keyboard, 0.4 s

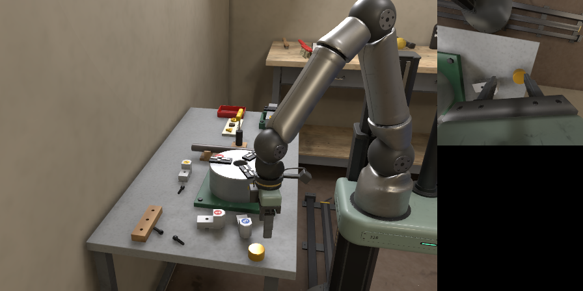R 118 598 769, 0 100 0, 4 0 -100, 60. Base. Camera 677, 0 44 90, 100 0 0

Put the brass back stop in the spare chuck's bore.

> a4 f16 s6 e3
